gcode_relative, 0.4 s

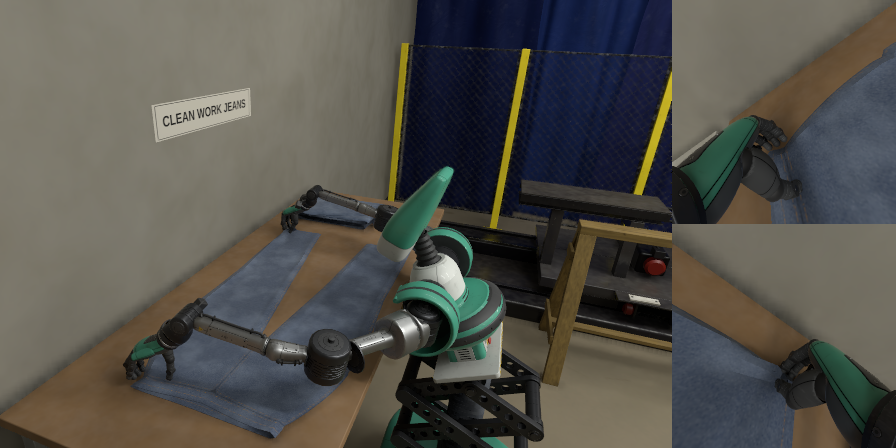R 806 -418 815, 3 0 -100, 99 -10 3, 0, tips 18 45 121, 21 61 125, 4 59 125, -13 55 122, -27 56 110. L 725 528 820, 5 0 -100, -99 -14 -5, 62, tips 15 -8 124, 21 -85 125, 4 -86 125, -13 -86 122, -28 -88 110. Base. Camera 14 1230 1620, 31 -87 -39, -94 -35 4

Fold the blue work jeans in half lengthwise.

T1 G91 G1 X0.0 Y0.0 Z0.0 A0.0 B0.0 C0.0 S0.0
T2 G91 G1 X-0.6 Y0.0 Z-7.3 A0.0 B0.0 C0.0 S62.6
